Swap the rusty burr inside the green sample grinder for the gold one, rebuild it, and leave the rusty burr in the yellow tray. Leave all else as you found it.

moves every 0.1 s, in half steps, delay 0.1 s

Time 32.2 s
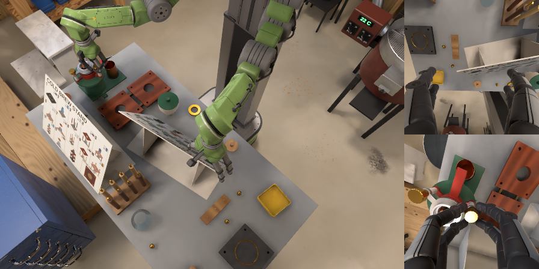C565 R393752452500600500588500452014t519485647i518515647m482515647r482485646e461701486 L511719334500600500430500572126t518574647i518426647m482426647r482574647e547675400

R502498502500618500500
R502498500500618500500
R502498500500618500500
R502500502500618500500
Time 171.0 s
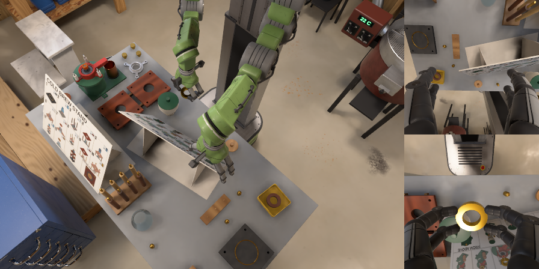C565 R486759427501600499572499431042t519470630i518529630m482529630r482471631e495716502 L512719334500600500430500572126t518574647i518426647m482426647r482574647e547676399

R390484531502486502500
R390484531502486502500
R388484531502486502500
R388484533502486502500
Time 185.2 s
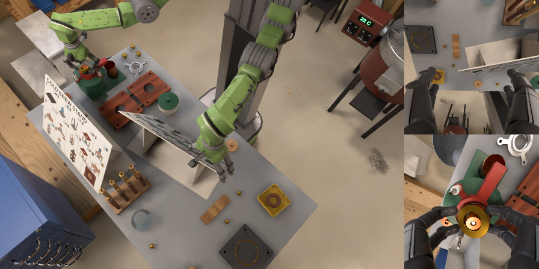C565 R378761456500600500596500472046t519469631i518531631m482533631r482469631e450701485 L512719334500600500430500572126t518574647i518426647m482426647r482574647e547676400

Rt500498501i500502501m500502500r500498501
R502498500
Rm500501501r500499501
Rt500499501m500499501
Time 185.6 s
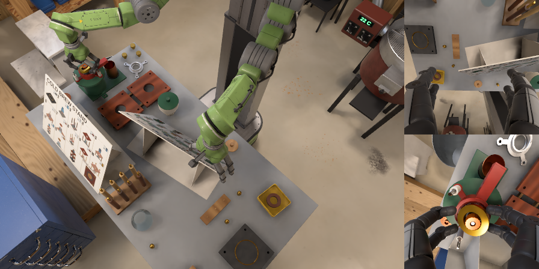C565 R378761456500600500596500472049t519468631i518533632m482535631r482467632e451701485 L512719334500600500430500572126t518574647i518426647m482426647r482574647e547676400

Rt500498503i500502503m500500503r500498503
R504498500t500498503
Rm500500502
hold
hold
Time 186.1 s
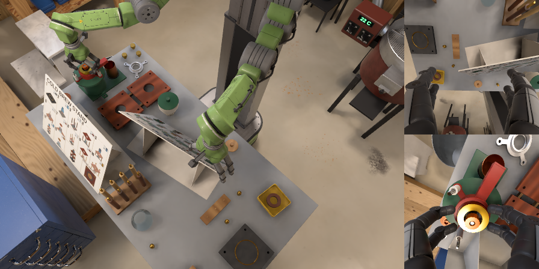C565 R379761456500600500596500472053t519465635i518535635m482535634r482465635e451701485 L512719334500600500430500572126t518574647i518426647m482426647r482574647e547676400

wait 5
R504500498t500500499i500500499m500499499r500500499
R504500496t500502496i500497496m500496496r500503496
R504500498t500509496i500492496m500491496r500508496
Rt500505500i500497500m500497500r500503500
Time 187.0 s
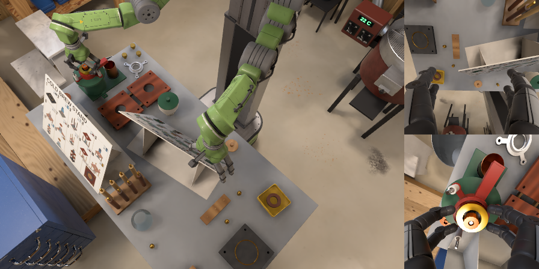C565 R379761456500600500596500472048t519468632i518532632m482532631r482468632e451701485 L512719334500600500430500572126t518574647i518426647m482426647r482574647e547676400

Rt500501501i500497500m500497500r500503500
Rt500501500i500495499m500495499r500505499
Ri500494498m500493498r500507498
hold
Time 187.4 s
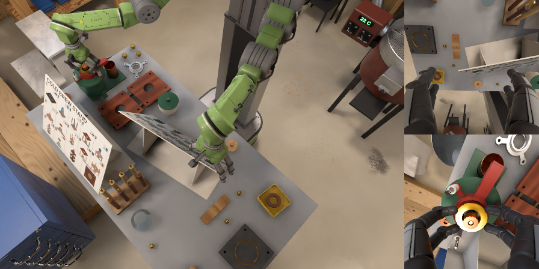C565 R379761456500600500596500472042t519470632i518529631m482529631r482470632e451701485 L512719334500600500430500572126t518574647i518426647m482426647r482574647e547676400

Rt500506496i500492496m500491496r500509496
Ri500491496r500510495
Rm500490496
hold
Rr500510496
R502496502
R500496504
R500498504
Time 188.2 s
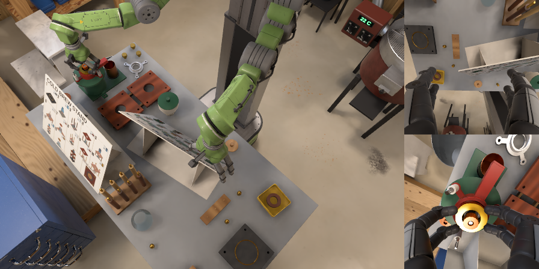C565 R379761456500600500596500472042t519470631i518529631m482529631r482470631e451701485 L512719334500600500430500572126t518574647i518426647m482426647r482574647e547676400

R500500500
R502500500
R504498500
hold
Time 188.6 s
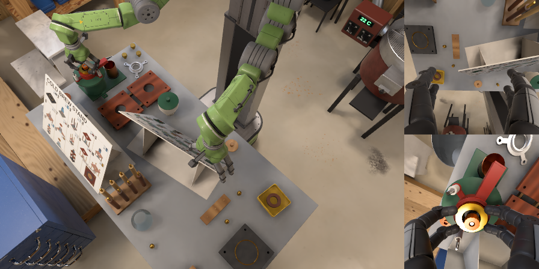C565 R379762456500600500596500472042t519470631i518529631m482529631r482470631e451701485 L512719334500600500430500572126t518574647i518426647m482426647r482574647e547676400

R504498502
R504498504
R502498504
hold
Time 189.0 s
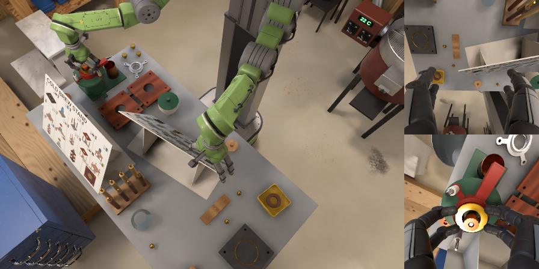C565 R379762456500600500596500472042t519470631i518529631m482529631r482470631e451701485 L512719334500600500430500572126t518574647i518426647m482426647r482574647e547676400

R500498502
R500498500
R500498500
R500498498
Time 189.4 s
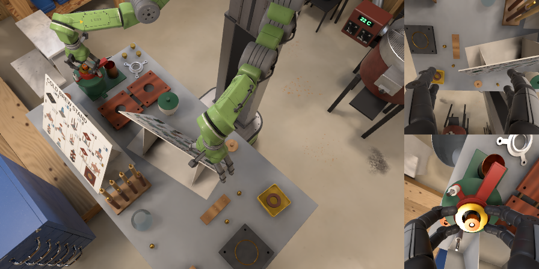C565 R379762456500600500596500472042t519470631i518529631m482529631r482470631e451701485 L512719334500600500430500572126t518574647i518426647m482426647r482574647e547676400

R502500498
R504500500
R504502502
hold
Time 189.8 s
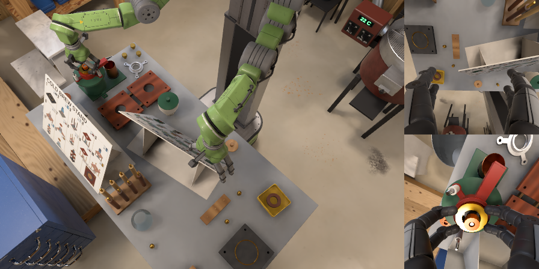C565 R379762456500600500596500472042t519470631i518529631m482529631r482470631e451701485 L512719334500600500430500572126t518574647i518426647m482426647r482574647e547676400

hold
Rt500504499i500493498m500492497r500507498
Rt500501500i500498499m500497499r500503499
R502498502t500499500i500501500m500501500r500499500
R502492502t500498500m500502500
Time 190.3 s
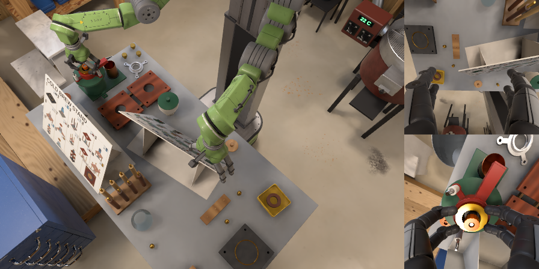C565 R379762456500600500596501472042t519470631i518529631m482529631r482470631e451701485 L512719334500600500430500572126t518574647i518426647m482426647r482574647e547676400

R502474502t500497500i500503500m500503500r500498500
R502454502t500497501i500504501m500504501r500497501
R502446500t500497503i500505504m500505504r500495504
R502450500i500504504r500496504
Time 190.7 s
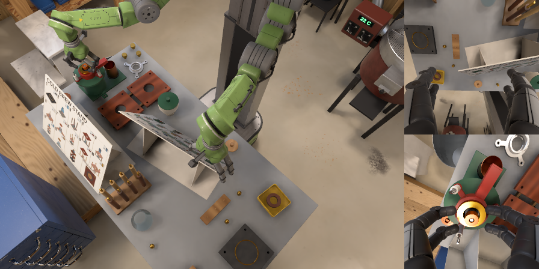C565 R379756456499600500596501472048t519467631i518532631m482532632r482468631e451700485 L512719334500600500430500572126t518574647i518426647m482426647r482574647e547676400

R502464500
R500476500
R502488500
hold
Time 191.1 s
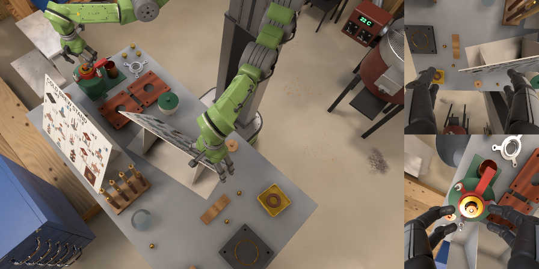C565 R379749456499600500596501472053t519465634i518535635m482536635r482465635e450698484 L512719334500600500430500572126t518574647i518426647m482426647r482574647e547676400

R502498502t500500501
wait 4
Rt500498501i500502501m500501501r500499501
Rt500489508i500510508m500510508r500490508
Rt500477512i500524512m500524512r500476512
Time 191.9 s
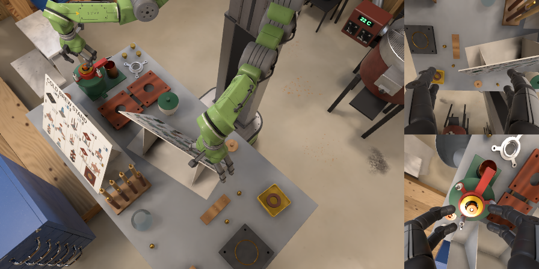C565 R379749456500600500596500472055t519465635i518536635m482536636r482464635e450698484 L512719334500600500430500572126t518574647i518426647m482426647r482574647e547676400

Rt500471511i500533510m500533510r500467510
Rt499474505i500529504m500528504r500472504
Rt499482500
Ri500506500r500494500
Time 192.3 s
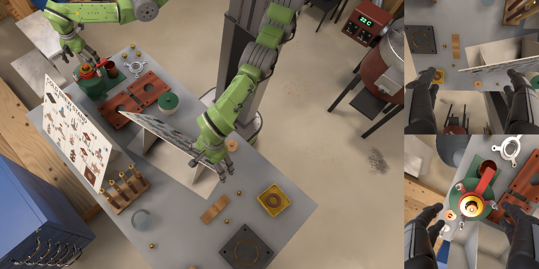C565 R379749456500600500596500472116t519435648i518568647m482568647r482432647e450698484 L512719334500600500430500572126t518574647i518426647m482426647r482574647e547676400

hold
hold
hold
R517494512500506500500t500510500i500494500m500494500r500506500
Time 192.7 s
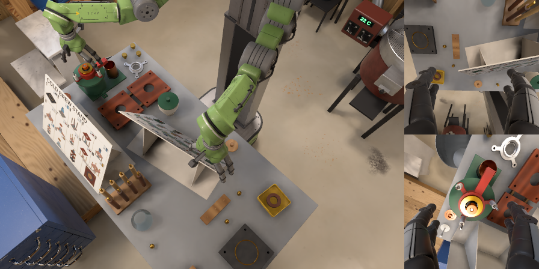C565 R379749456500600500596500472126t518426646i518574647m482574646r482426647e450698484 L512719334500600500430500572126t518574647i518426647m482426647r482574647e547676400

R536490522500514500500t500514500i500489500m500488500r500511500
R553492534500524500500i500489500m500488500r500511500
R564498541500532500500t500508500i500490499m500489500r500510499
R570502545500536500500t500505500i500489499m500488500r500511499
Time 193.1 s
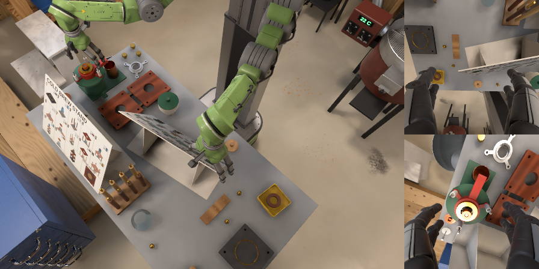C565 R385748460499600500593501463109t518439646i518564647m482563647r482436647e456702487 L512719334500600500430500572126t518574647i518426647m482426647r482574647e547676400

R570506545500538498500t500505500i500489500m500488500r500511500
R566516543500538498500t500505500i500488500m500488500r500512500
R562526541500538498500t500506500i500487500m500488500r500513500
R558536538500538498500t500507500i500488500m500488500r500512500
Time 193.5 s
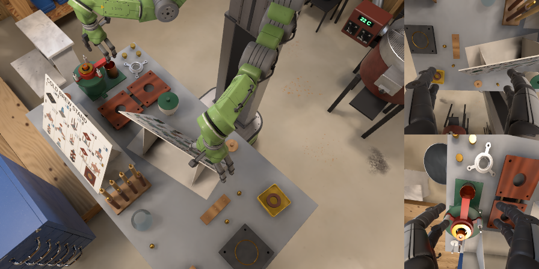C565 R399749469499600500579501439090t518445646i518552647m482550647r482448647e470708494 L512719334500600500430500572126t518574647i518426647m482426647r482574647e547676400

R555546536500538498500t500508500i500488500m500489500r500512500
R551554533500538498500t500508500i500495500m500495500r500505500
R549560531500538500500t500509500i500495500m500496500r500505500
R547562531500538500500t500509500
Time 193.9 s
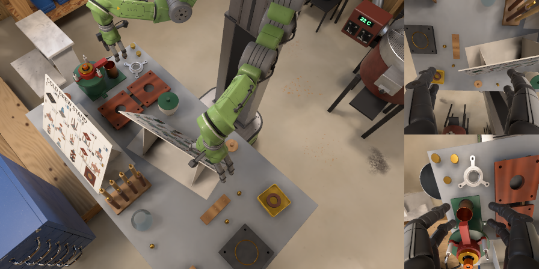C565 R412760478500600500556500417067t518455647i518538647m482538647r482462647e486714500 L512719334500600500430500572126t518574647i518426647m482426647r482574647e547676400

R547562531500536500500t501500500i500496500m500496500r500504500
R545560529500536500500t500503500i500491499m500491499r500509499
R542556526500534500500t500501500i500499500m500499500r500501500
R530548521500524500500t500506499i500495499m500495499r500505499
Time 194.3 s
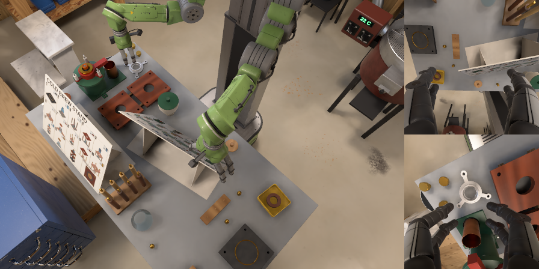C565 R421772483500600500534500406059t519459647i518534646m482534647r482466646e495716502 L512719334500600500430500572126t518574647i518426647m482426647r482574647e547676400

R517540512500512500500t500503500i500504500m500504500r500496500
R508532505
R502522502
hold
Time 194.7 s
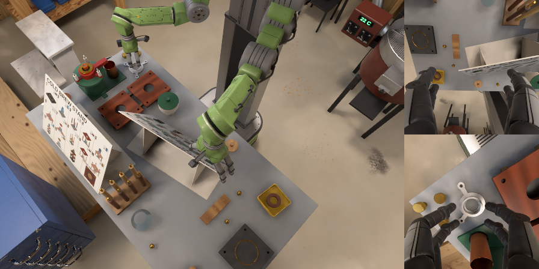C565 R425782486500600500523500403054t518464646i518534646m482534646r482466646e500717503 L512719334500600500430500572126t518574647i518426647m482426647r482574647e547676400

R502502502
hold
hold
hold
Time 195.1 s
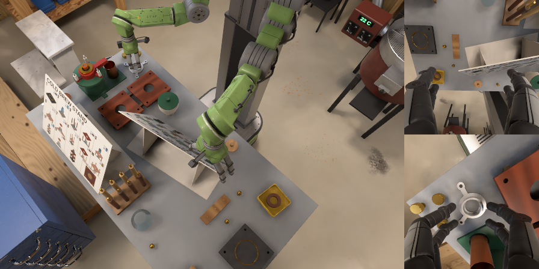C565 R425783486500600500523500403055t518464646i518535646m482535646r482465646e500717503 L512719334500600500430500572126t518574647i518426647m482426647r482574647e547676400

hold
hold
R500508498500508500500
R500518498500514500500t500503500i500498500m500498500r500502500
R500530498500510500500t500505500i500496500m500495500r500504500
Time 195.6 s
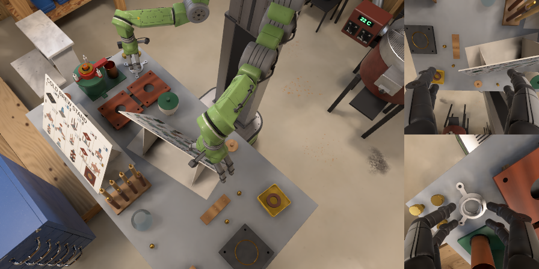C565 R425784485500600500520500402055t518464646i518535646m482535646r482465646e500717503 L512719334500600500430500572126t518574647i518426647m482426647r482574647e547676400

R500538498500504502500t500505500
R502534500t500504500i500496500m500495500r500504500
R502520502i500496500r500504500
R502508502500500500500t500508498i500488498m500489498r500512498
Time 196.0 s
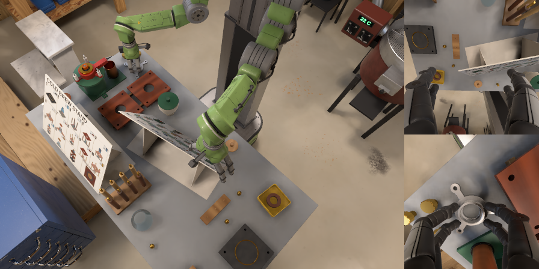C565 R425791485500600500516500401045t518470647i518531646m482530646r482469646e499718503 L512719334500600500430500572126t518574647i518426647m482426647r482574647e547676400

Rt500501500i500499500m500499500r500501500
Ri500501501r500499501
Rt500501500i500498500m500497500r500503500
Rt500509498i500487497m500487497r500514497
Rt500516495i500477493m500477493r500523493
Rt500517494i500475491m500475491r500525491
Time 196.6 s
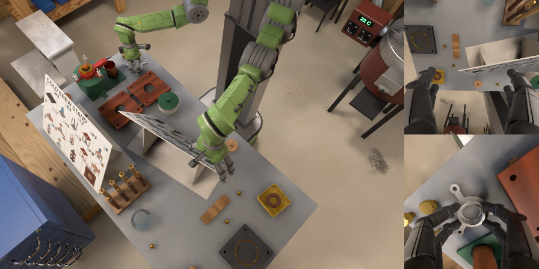C565 R425792485500600500516500401037t519473646i518527646m482526646r482473646e499718503 L512719334500600500430500572126t518574647i518426647m482426647r482574647e547676400

Rt500516495i500476492m500476492
Rm500477492
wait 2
R500478502
R500452502
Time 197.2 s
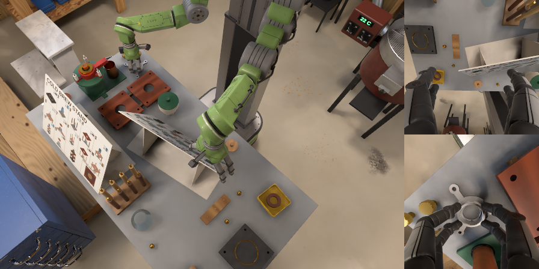C565 R425791485500600500516500401035t519474646i518526646m482525646r482474646e499718503 L512719334500600500430500572126t518574647i518426647m482426647r482574647e547676400

R500424500
R500404500
R494398497500498500500
R487402493500494500500
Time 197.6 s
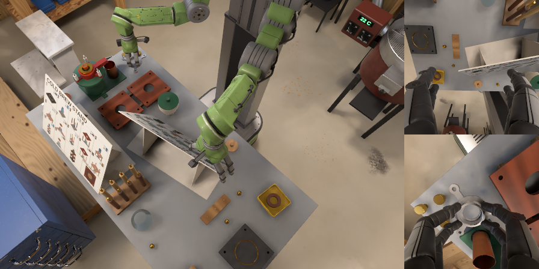C565 R425777485499600500516500401035t519474646i518526646m482525646r482474646e500717504 L512719334500600500430500572126t518574647i518426647m482426647r482574647e547676400

R479414486500482498500
R474428483500470498500
R468436481500464498500
R464442478500462500500
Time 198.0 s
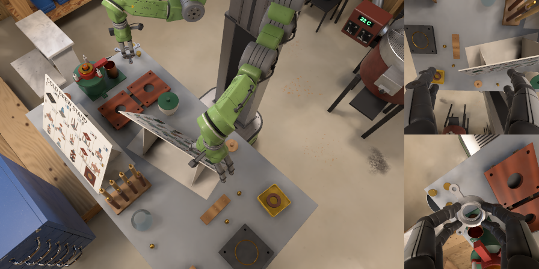C565 R420757482499600500532500405035t519474646i518526646m482525646r482474646e491714501 L512719334500600500430500572126t518574647i518426647m482426647r482574647e547676400

R460448476500462500500
R456454473500464500500
R451464469500464500500
R447476466500464500500e442470478 Le498502498
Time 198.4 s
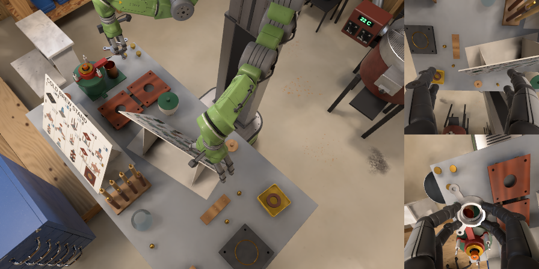C565 R411747476500600500556500417035t519474646i518526646m482525646r482474646e479708497 L512719334500600500430500572126t518574647i518426647m482426647r482574647e547676400

R443484464500464500500
R443486464500464502500
R443488464500464502500
R441488464498464502500
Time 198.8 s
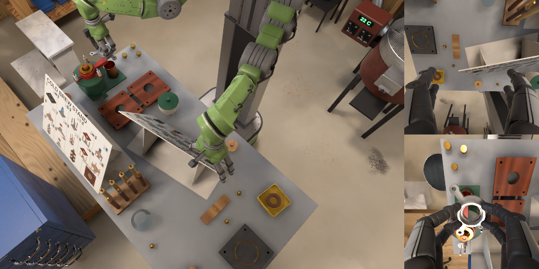C565 R400744469500600501574500433035t519474646i518526646m482525646r482474646e470704493 L512719334500600500430500572126t518574647i518426647m482426647r482574647e547677400

R443488464498464502500
R443488464498464502500
R445490464500464502500
R451492467500468502500
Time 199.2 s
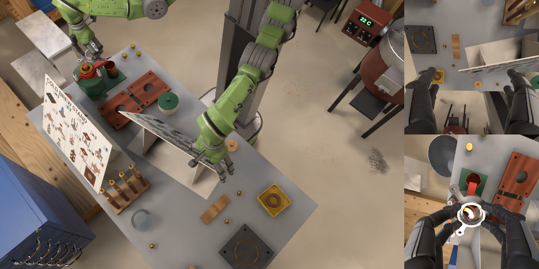C565 R387742461501600500590499456035t519474646i518525646m482525646r482474646e457699488 L512719334500600500430500572126t518574647i518426647m482426647r482574647e547677400

R466504478498478502500
R483516488498488502500
R494520497
R500516500
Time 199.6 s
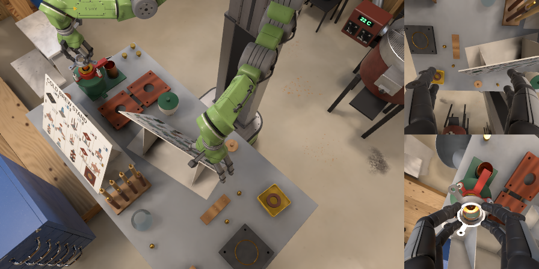C565 R379744456501600500596499472034t520475646i518525646m482525646r482474646e449695484 L512719334500600500430500572126t518574647i518426647m482426647r482574647e547677400

Ri501477492m501478492r501524491
Ri501477492m501478492r501524491
Ri501477492m501478492r501524492
R502500502i501477492m501478492r501524492
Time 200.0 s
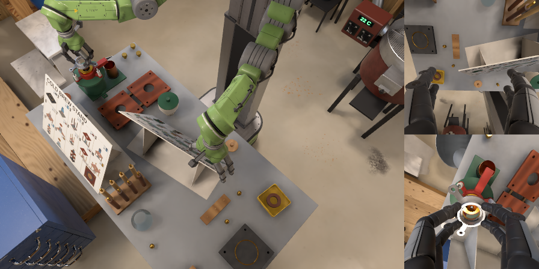C565 R379746456500600500596500472034t520475646i518525646m482525646r482474646e450696484 L512719334500600500430500572126t518574647i518426647m482426647r482574647e547677400

Ri501477492m501478492r501524492
Rt498514495i501477492m501478492r501524492
Ri502477492m502478492r502524492
Ri502477492m502478492r502524492
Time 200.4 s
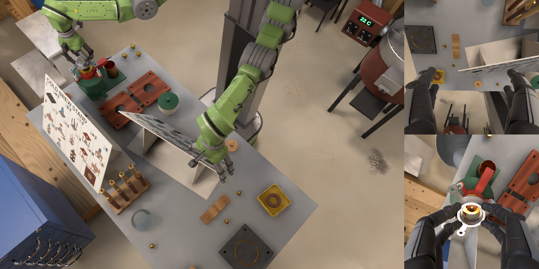C565 R379746456500600500596500472034t519475646i518525646m482525646r482474646e450696484 L512719334500600500430500572126t518574647i518426647m482426647r482574647e547677400

Ri502477492m502478492r502524492
Ri502477492m502478492r502524492
Ri502477492m502478492r502524492
R502506500500506500500i502477492m502478492r502524492
R504518500500512500500i502477492m502478492r502524492
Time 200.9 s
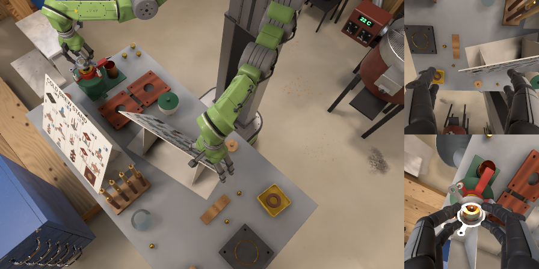C565 R379747456500600500596500471035t519474646i518525646m482525646r482474646e450696484 L512719334500600500430500572126t518574647i518426647m482426647r482574647e547677400

R504528500i502477492m502478492r502524492
R502532500500504502500i502477492m502478492r502524492
R500522500i502477492m502478492r502524492
R500508498i502477492m502478492r502524492
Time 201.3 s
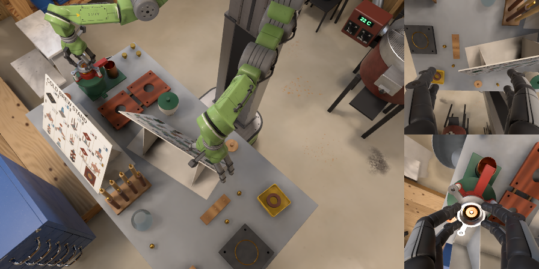C565 R379753456500600500594500466035t519474646i518525646m482525646r482474646e450698485 L512719334500600500430500572126t518574647i518426647m482426647r482574647e547677400

R502498498i502477492m502478492r502524492
R504498500i502477492m502478492r502523492
Ri502477492m502478492r502524492
R504498502i502477492m502478492r502524492
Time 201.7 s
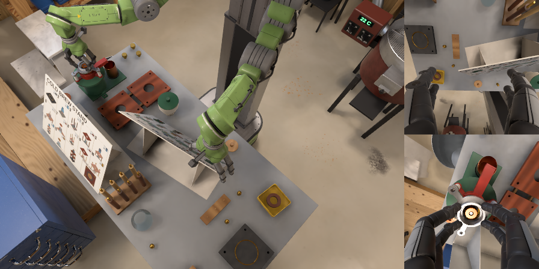C565 R379754456500600500594500466035t519474646i518525646m482525646r482474646e451698484 L512719334500600500430500572126t518574647i518426647m482426647r482574647e547677400

Ri502477492m502478492r502524492
R502498504t499515496i502477492m502478492r502524492
R500498504i502477492m502478492r502524492
R500498502i502477492m502478492r502524492
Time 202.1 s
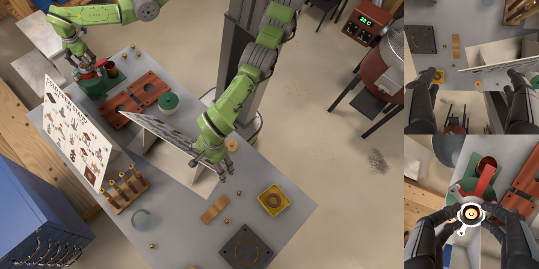C565 R379754456499600500594500466035t519474646i518525646m482525646r482474646e451698485 L512719334500600500430500572126t518574647i518426647m482426647r482574647e547677400

R500498500i502477492m502478492r502524492
R500498498i502477492m502478492r502524492
Ri502477492m502478492r502524492
R500498498i502477492m502478492r502524492
R502504500i502477492m502478492r502524492
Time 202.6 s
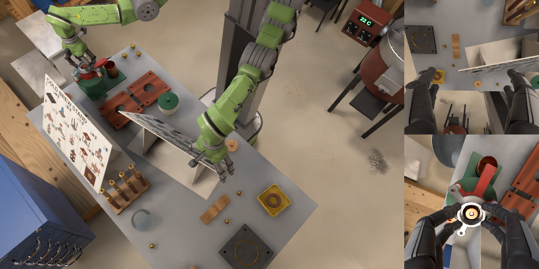C565 R379754456500600500594500466035t519474646i518525646m482525646r482474646e450698484 L512719334500600500430500572126t518574647i518426647m482426647r482574647e547677400

R502508500i502477492m502478492r502523492
R502506502i502477492m502478492r502524492
R502502502i502477492m502478492r502524491
Ri502477492m502478492r502524491
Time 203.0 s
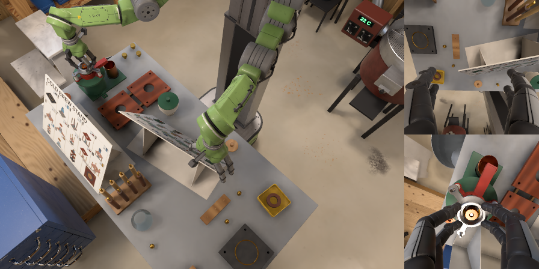C565 R379755456499600500594501466035t519474646i518525646m482525646r482474646e451698485 L512719334500600500430500572126t518574647i518426647m482426647r482574647e547677400

Ri502477492m502478492r502524491
Rt499511497i502483495m502483495r502518495
Rt500504499i501494499m501494499r501506499
R502502500500498500500t500499500i500501500m500501500r500499500
Rt500499500i500501500m500501500r500499500
Rt500498500i500502500m500502500r500498500
Rt500498500i500502500m500502500r500498500
Rt500494500i500506500m500506500r500494500
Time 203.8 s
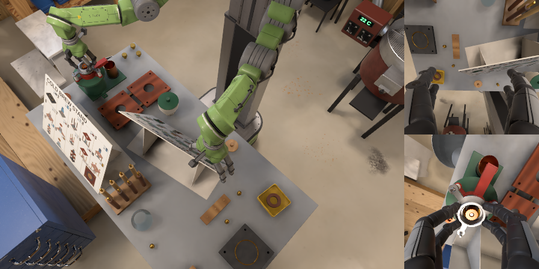C565 R379755456499600500594501467040t519472646i518528646m482527646r482472646e451698485 L512719334500600500430500572126t518574647i518426647m482426647r482574647e547677400

Rt499491500i500509500m500510500r500491500
Rt499493500i500510501m500511501r500490500
Rt499497500i500509501m500510501r500491500
R504488502i500507501m500504500r500498500
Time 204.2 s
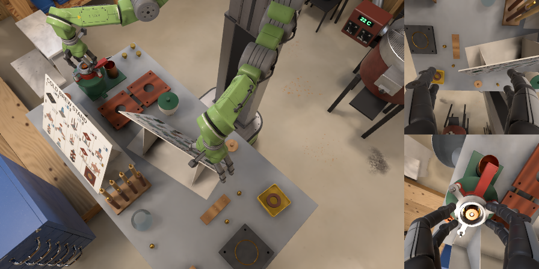C565 R379755456499600500594500467056t518464646i518536646m482538647r482462646e450698484 L512719334500600500430500572126t518574647i518426647m482426647r482574647e547677400

R504464502i500504501m500499500r500501500
R512450517500512500500t500505500i500493500m500493500r500506500
R530454545500532498500t500511500i500488500m500488500r500511500
R547472571500550498500t500512500i500488500m500488500r500512500
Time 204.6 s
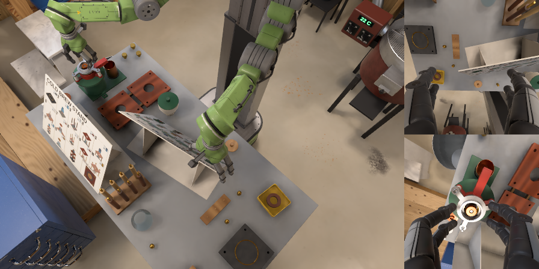C565 R381747460499600500590500457050t518468646i518534647m482534647r482466646e453698487 L512719334500600500430500572126t518574647i518426647m482426647r482574647e547677400

R556494586500562500500t500512500i500488500m500488500r500512500
R561512595500568498500t500504500i500489500m500490500r500511500
R561524595500570498500t500504500i500495500m500495500r500504500
R557536590502570498500t500503500i500495500m500496500r500504500
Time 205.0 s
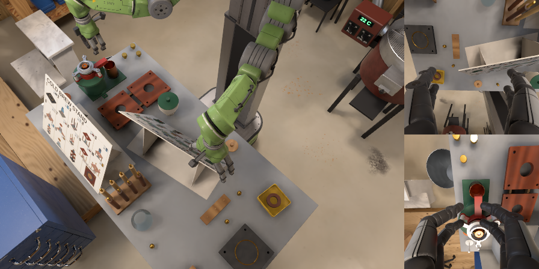C565 R392747476499600499566500425028t518478646i518523647m482522647r482478646e463704494 L512719334500600500430500572126t518574647i518426647m482426647r482574647e547677400

R555548588502572496500t500503499i500496499m500496499r500503499
R554556584500572498500t500508498i500488496m500488496r500511497
R552562580500570498500t500501500i500498500m500499500r500501500
R552566578502568498500t500506499i500491498m500492498r500508498
